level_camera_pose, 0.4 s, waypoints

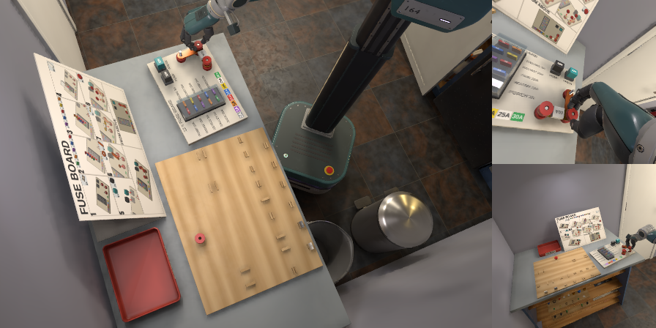R -63 986 705, 0 100 -1, -98 0 -18, 16, tips 5 32 122, 25 60 123, 8 66 125, -10 43 56, -22 42 51. Base. Camera 1045, 8 95 31, 100 -8 0
R484746426500600499402500482016t500500500i500500500m500500500r500500500l500500500 B500500500

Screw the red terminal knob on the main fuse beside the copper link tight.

R484747427500600500402500518001t520536482i496488495m497479490r500500501 B500500499
